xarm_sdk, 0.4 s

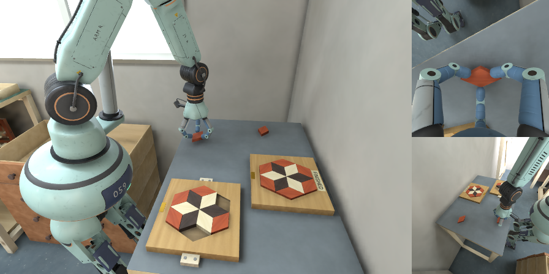R 226 282 25, 0 0 -100, 71 71 0, 40, tips 0 -27 133, 24 13 132, -25 15 133. Base. Camera 522 -455 509, -28 80 -53, 95 32 -2
arm.set_servo_cartesian([226.0, 282.0, 25.3, -179.9, -0.1, 135.0])
arm.set_gripper_position(237)
arm.move_thumb(0.0, -26.9, 132.9)
arm.move_index(24.4, 13.2, 132.2)
arm.move_middle(-24.7, 14.7, 132.8)
base.move(0.0, 0.0, 0.0)

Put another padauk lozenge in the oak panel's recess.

arm.set_servo_cartesian([256.2, 234.9, 51.8, -179.6, 0.0, 147.6])
arm.set_gripper_position(150)
arm.move_thumb(0.0, -25.6, 132.3)
arm.move_index(21.4, 14.2, 131.2)
arm.move_middle(-21.2, 12.4, 131.0)
base.move(0.1, -0.1, 0.0)
